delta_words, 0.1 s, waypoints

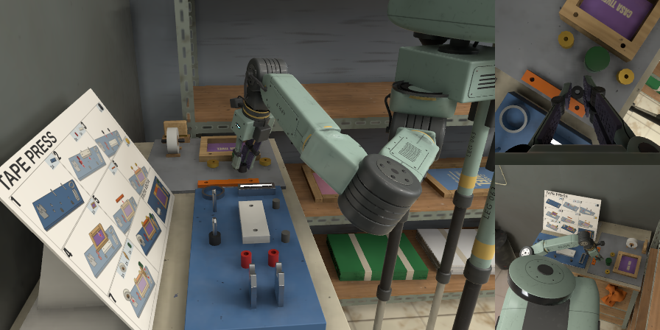R -14 403 905, -22 93 30, 80 0 60, 20. Base. Camera 1311, 0 42 91, 100 0 0

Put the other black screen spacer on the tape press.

R left 8 up 20 near 26 tipnear 1 ccw 7 tipright 1 close 10 B500500500
